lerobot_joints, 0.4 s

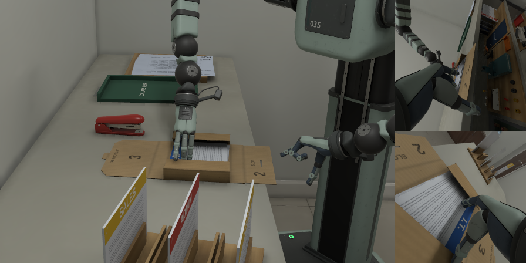R joints 107 25 23 104 0 10 -68, 477 -138 26, -5 -7 -100, 68 73 -8, 81, tips -14 -23 90, 18 92 103, 3 94 105, -15 123 80. L joints 88 54 27 119 -26 -7 -148, 340 109 34, 34 -38 -86, 5 92 -38, 60, tips 13 10 103, 13 -89 104, 5 -37 63, -8 -33 55. Torso joints 728. Base. Camera 1254 786 579, -61 -70 -38, -76 65 3
{"right_j1.pos": 106.9, "right_j2.pos": 25.2, "right_j3.pos": 23.3, "right_j4.pos": 103.9, "right_j5.pos": 0.0, "right_j6.pos": 10.5, "right_j7.pos": -68.1, "right_grip.pos": 100, "right_thumb_x.pos": -13.8, "right_thumb_y.pos": -22.9, "right_thumb_z.pos": 89.9, "right_index_x.pos": 17.9, "right_index_y.pos": 92.4, "right_index_z.pos": 102.9, "right_middle_x.pos": 3.3, "right_middle_y.pos": 93.6, "right_middle_z.pos": 105.4, "right_ring_x.pos": -14.6, "right_ring_y.pos": 123.0, "right_ring_z.pos": 79.9, "left_j1.pos": 87.7, "left_j2.pos": 54.3, "left_j3.pos": 27.1, "left_j4.pos": 119.1, "left_j5.pos": -25.6, "left_j6.pos": -7.3, "left_j7.pos": -148.1, "left_grip.pos": 75, "left_thumb_x.pos": 13.0, "left_thumb_y.pos": 10.1, "left_thumb_z.pos": 102.9, "left_index_x.pos": 13.1, "left_index_y.pos": -88.8, "left_index_z.pos": 103.9, "left_middle_x.pos": 5.3, "left_middle_y.pos": -36.9, "left_middle_z.pos": 62.7, "left_ring_x.pos": -8.3, "left_ring_y.pos": -33.4, "left_ring_z.pos": 55.5, "t1.pos": 727.5, "forward.pos": 0.0, "left.pos": 0.0, "turn_left.pos": 0.0}

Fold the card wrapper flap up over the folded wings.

{"right_j1.pos": 106.4, "right_j2.pos": 24.6, "right_j3.pos": 23.3, "right_j4.pos": 103.0, "right_j5.pos": 0.7, "right_j6.pos": 9.7, "right_j7.pos": -67.6, "right_grip.pos": 99, "right_thumb_x.pos": -14.1, "right_thumb_y.pos": -22.1, "right_thumb_z.pos": 90.4, "right_index_x.pos": 18.1, "right_index_y.pos": 93.2, "right_index_z.pos": 102.2, "right_middle_x.pos": 2.6, "right_middle_y.pos": 93.8, "right_middle_z.pos": 106.2, "right_ring_x.pos": -14.5, "right_ring_y.pos": 122.6, "right_ring_z.pos": 80.3, "left_j1.pos": 74.7, "left_j2.pos": 45.8, "left_j3.pos": 30.8, "left_j4.pos": 105.2, "left_j5.pos": -32.4, "left_j6.pos": -9.6, "left_j7.pos": -146.4, "left_grip.pos": 75, "left_thumb_x.pos": 13.1, "left_thumb_y.pos": 10.1, "left_thumb_z.pos": 102.8, "left_index_x.pos": 12.2, "left_index_y.pos": -88.8, "left_index_z.pos": 103.9, "left_middle_x.pos": 5.3, "left_middle_y.pos": -36.9, "left_middle_z.pos": 63.0, "left_ring_x.pos": -8.5, "left_ring_y.pos": -34.0, "left_ring_z.pos": 56.1, "t1.pos": 727.3, "forward.pos": -0.1, "left.pos": -0.1, "turn_left.pos": 0.0}
